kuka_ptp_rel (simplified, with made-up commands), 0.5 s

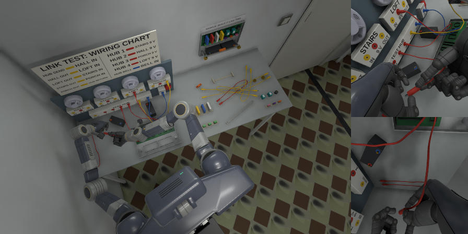R joints 8 87 -121 75 28 -14 -86, 611 125 191, 76 65 1, -15 20 -97, 0, tips 15 39 125, 16 57 126, 6 44 68, -10 42 60, -22 40 55. L joints 19 69 -48 45 66 -82 -35, 639 147 188, -19 7 -98, -61 77 17, 13, tips 17 -27 107, 17 -67 108, 6 -43 74, -10 -40 63, -22 -40 58. Torso joints 690. Base. Camera 48 -6 1474, 30 -19 -93, -58 -81 -3

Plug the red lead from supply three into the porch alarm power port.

R: PTP_REL {A1 7.31, A2 -2.89, A3 4.15, A4 9.30, A5 -5.83, A6 -9.00, A7 1.62}
L: PTP_REL {A1 -4.42, A2 3.89, A3 1.09, A4 -0.99, A5 -0.12, A6 -2.02, A7 1.35}
L: GRIP(13.0)
L: SET_middle({middle_x -0.3, middle_y 0.0, middle_z 1.0})
L: SET_ring({ring_x 0.0, ring_y 0.1, ring_z 2.5})
L: SET_little({little_x 0.6, little_y 0.4, little_z 1.2})
